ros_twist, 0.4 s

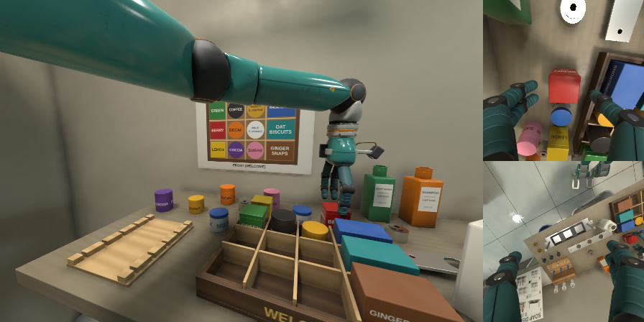R 476 -305 427, 0 1 -100, 0 100 1, 126, tips 0 -75 146, 12 74 147, -12 74 147. L 600 124 73, -1 1 -100, -90 -44 0, 79, tips 0 49 145, 12 -47 146, -12 -47 146. Base. Head 40 8. Camera 179 60 219, 76 64 -14, 64 -77 0

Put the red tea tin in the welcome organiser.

right_twist: {linear: {x: 0.000, y: 0.000, z: 0.000}, angular: {x: 0.00, y: 0.00, z: 0.00}}
right_gripper: {position: 0.126}
right_thumb: {thumb_x: 0.000, thumb_y: 0.000, thumb_z: 0.000}
right_index: {index_x: 0.000, index_y: 0.000, index_z: 0.000}
right_middle: {middle_x: 0.000, middle_y: 0.000, middle_z: 0.000}
left_twist: {linear: {x: 0.001, y: 0.000, z: -0.037}, angular: {x: 0.00, y: 0.00, z: 0.00}}
left_gripper: {position: 0.079}
left_thumb: {thumb_x: 0.000, thumb_y: 0.000, thumb_z: 0.000}
left_index: {index_x: 0.000, index_y: 0.000, index_z: 0.000}
left_middle: {middle_x: 0.000, middle_y: 0.000, middle_z: 0.000}
cmd_vel: {linear: {x: 0.000, y: 0.000}, angular: {z: 0.000}}
head: {pan: 0.00, tilt: 0.00}
